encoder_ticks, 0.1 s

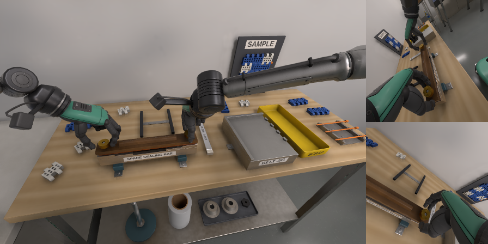R joints 127 42 -124 117 65 -61 87, 514 -121 950, -1 0 -100, 100 -7 -1, 38, tips 15 20 124, 23 73 125, 6 74 125, -10 40 66, -21 39 60. L joints 103 53 -99 95 118 -57 -46, 516 132 947, 1 0 -100, -19 98 0, 38, tips 15 -20 124, 24 -73 125, 6 -74 126, -10 -41 66, -21 -39 59. Torso joints 236. Base. Head -12 31. Camera 147 -18 1299, 76 -17 -63, -20 -98 3
3498,2529,636,3383,2786,1348,3037,38,15,20,124,23,73,125,6,74,125,-10,40,66,-21,39,60,3224,2646,921,3132,3393,1403,1527,38,15,-20,124,24,-73,125,6,-74,126,-10,-41,66,-21,-39,59,236,0,0,2048,1916,2406

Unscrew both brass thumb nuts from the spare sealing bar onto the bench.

3472,2415,663,3315,2852,1152,3322,38,15,20,124,23,74,125,6,74,125,-10,40,66,-21,39,60,3173,2540,978,2961,3492,1187,1185,38,15,-20,124,23,-74,125,6,-74,126,-10,-41,66,-21,-39,59,238,0,0,2048,1917,2406
